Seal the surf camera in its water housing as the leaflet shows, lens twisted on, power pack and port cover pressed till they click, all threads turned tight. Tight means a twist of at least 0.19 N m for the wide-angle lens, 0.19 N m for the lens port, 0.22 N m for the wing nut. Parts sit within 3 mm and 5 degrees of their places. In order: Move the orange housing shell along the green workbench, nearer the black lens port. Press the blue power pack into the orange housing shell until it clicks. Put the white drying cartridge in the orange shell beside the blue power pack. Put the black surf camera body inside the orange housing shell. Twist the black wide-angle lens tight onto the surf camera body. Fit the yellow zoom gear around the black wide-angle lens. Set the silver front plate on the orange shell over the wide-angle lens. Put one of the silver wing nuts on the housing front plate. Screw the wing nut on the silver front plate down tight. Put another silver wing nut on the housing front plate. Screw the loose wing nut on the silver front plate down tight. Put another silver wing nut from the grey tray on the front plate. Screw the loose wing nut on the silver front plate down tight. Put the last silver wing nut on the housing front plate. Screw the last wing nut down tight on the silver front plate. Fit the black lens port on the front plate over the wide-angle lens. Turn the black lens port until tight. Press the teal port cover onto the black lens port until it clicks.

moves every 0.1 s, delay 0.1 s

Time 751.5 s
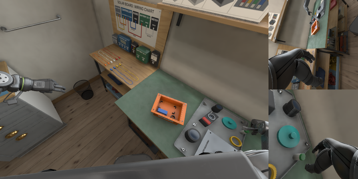C552 R682656294536591478552500586024t513514604i513564605m505536562r492534556l483533550e605603229 L389610333493591542402500483056t513495605i520426606m505426606r492466555l482467550e371564240 E495552

R499519501500499500500t500503500i500498500
R499524501
R499521500t500509499i500492499m500500498r500500498l500500499
R500513500t500501500i500499500m500501500r500500499l500501500
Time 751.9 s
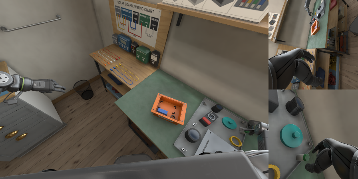C552 R681662294536591478551500586022t513516604i513563605m505536562r492534556l483533550e604605232 L389610333493591542402500483056t513495605i520426606m505426606r492466555l482467550e371564240 E495552

R500506499t500507499i500494499m500500499l500500499
R500501499t500497501i500502501m500500501r500500501l500500501
Rt500500501i500499501
Rt500502501i500498501
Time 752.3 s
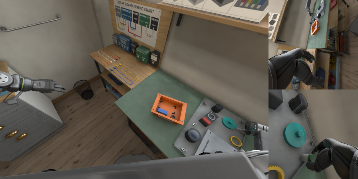C552 R681665294536591478551500586016t513520604i513560605m505537562r492534555l482533550e604605233 L389610333493591542402500483056t513495605i520426606m505426606r492466555l482467550e371564240 E495552

Rt500505500i500495500
Rt500506500i500494500
Rt500506500i500494500
Rt500505500i500494500
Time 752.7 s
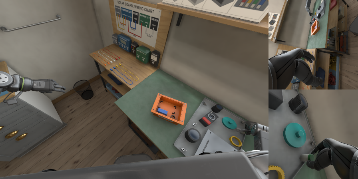C552 R681665294536591478551500586010t513524605i513556606m505536562r492534555l482533550e604605233 L389610333493591542402500483056t513495605i520426606m505426606r492466555l482467550e371564240 E495552

Rt500504499i500495499
Rt501511496i502489496m500500498r500500498l500500498
Rt502517493i503483493m500500497
Rt502519493i503483493r500500497l501500498
Rt502519494i503482494m500500497l501501498
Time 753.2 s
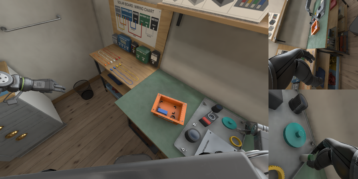C552 R681665294536591478551500586008t513525604i513553605m505537561r492534554l482533549e604605233 L389610333493591542402500483056t513495605i520426606m505426606r492466555l482467550e371564240 E495552

Rm500500497r500500498
Rr500500498l500500498
Ri502482493m500500497r500500498l500500498
hold
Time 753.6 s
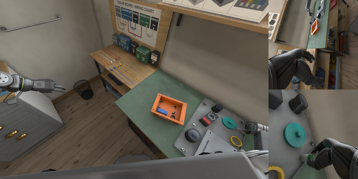C552 R681665294536591478551500586007t513526604i514554606m505537557r492534552l482534547e604605233 L389610333493591542402500483056t513495605i520426606m505426606r492466555l482467550e371564240 E495552

Rm500500498r500500498l500500498
R500499499m500500498r500500498
R500496499
R500491499m500501498r500501498l500501499
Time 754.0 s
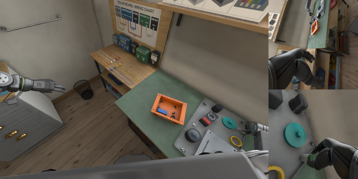C552 R681665294536591478551500586007t513525605i513553605m505537555r492534549l482533545e604605233 L389610333493591542402500483056t513495605i520426606m505426606r492466555l482467550e371564240 E495552

R500480499
R499467500
R495452500
R488443501500499500500r500501499l500501499
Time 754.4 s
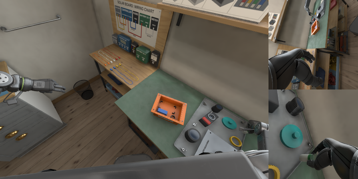C552 R681659294536591478551500586008t513525605i513553605m505538553r492534548l482534544e605604230 L389610333493591542402500483056t513495605i520426606m505426606r492466555l482467550e371564240 E495552

R473447504500491501500
R457460508500481503500
R443477511500474504500
R434490512501471505500
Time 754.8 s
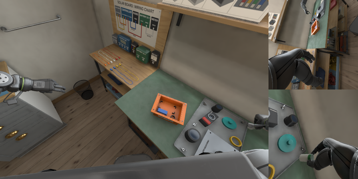C552 R673641296538591482542500591008t513525605i513553605m505538553r492535547l482535543e605601222 L389610333493591542402500483056t513495605i520426606m505426606r492466555l482467550e371564240 E495552

R430497513501471506500
R428500513501471506500
R428501514500470506500
R428501514500470506500
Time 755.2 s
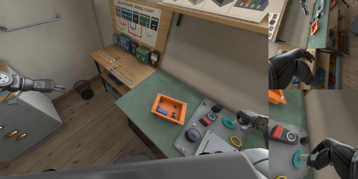C552 R648638302537593496508501600008t513525605i513553605m505538553r492535547l482535543e603599212 L389610333493591542402500483056t513495605i520426606m505426606r492466555l482467550e371564240 E495552

R428501514501470505500
R428501514502471502500e500498497
R428500514502470500500e500500501
R428500514502470498500e503500506
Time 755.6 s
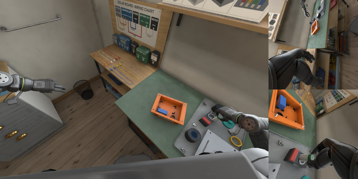C552 R622638308532594509471500596008t513525605i513553605m505538553r492535547l482535543e603597209 L389610333493591542402500483056t513495605i520426606m505426606r492466555l482467550e371564240 E495552

R428500514503470498500
R428501514503470498500
R429502514503470498500
R432503513503470497500
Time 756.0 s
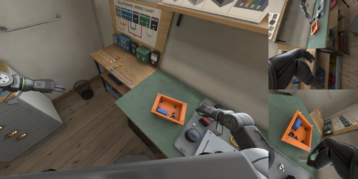C552 R596638313529593523438500579008t513525605i513553605m505538553r492535547l482535543e605597213 L389610333493591542402500483056t513495605i520426606m505426606r492466555l482467550e371564240 E495552

R441510511503474498500
R453517509502480499500
R471522505
R486523502501495500500
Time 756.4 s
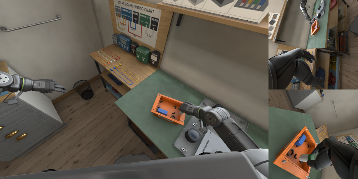C552 R574642318524591534417501555008t513525605i513553605m505538553r492535547l482535543e608599222 L389610333493591542402500483056t513495605i520426606m505426606r492466555l482467550e371564240 E495552

R496517500
hold
hold
hold
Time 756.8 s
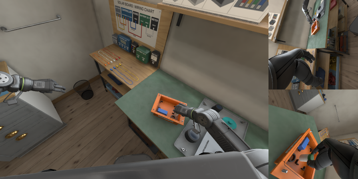C552 R570648319522591536414501551008t513525605i513553605m505538553r492535547l482535543e606601224 L389610333493591542402500483056t513495605i520426606m505426606r492466555l482467550e371564240 E495552

hold
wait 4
R501507500500500501500e497504500
R501515501e495506502
R501520501e494507502
